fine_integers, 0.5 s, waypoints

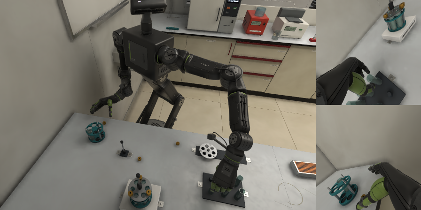R 413 -6 57, 79 48 -37, 56 -81 16, 96, tips 15 -12 123, 21 106 124, 4 106 125, -13 107 122, -28 104 102. L 337 717 89, 1 0 -100, -98 -18 -1, 19, tips 16 -23 125, 15 -71 126, 7 -44 74, -10 -40 66, -21 -39 60. Base. Camera 726 740 824, -54 -49 -69, -68 73 1
41330,-575,5653,-22900,-8509,-16233,9600,1495,-1204,12306,2110,10566,12423,396,10634,12532,-1254,10671,12162,-2815,10437,10222,33707,71671,8915,-24116,20058,-47,1945,1562,-2299,12453,1523,-7118,12571,655,-4369,7375,-980,-4043,6572,-2091,-3927,5983,0,0,0

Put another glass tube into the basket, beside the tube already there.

41333,-587,5643,-22901,-8514,-16235,9600,1492,-1200,12307,2113,10562,12425,393,10631,12533,-1256,10666,12164,-2816,10434,10224,33691,71692,8881,-24120,20060,-46,0,1465,-3187,12455,1529,-6006,12583,652,-4378,7395,-988,-4050,6539,-2060,-3930,5984,-14,11,-2
